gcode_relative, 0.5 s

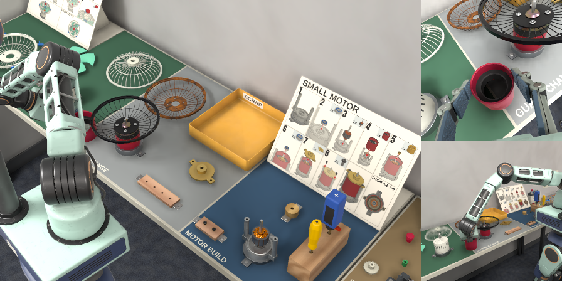R 322 514 74, 71 -23 -67, -30 -95 1, 79. Base. Camera -315 -905 1418, 46 55 -70, 76 -65 -1

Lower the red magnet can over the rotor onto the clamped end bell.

G91 G1 X-7.8 Y2.1 Z18.1 A0.0 B0.0 C0.0 S69.2
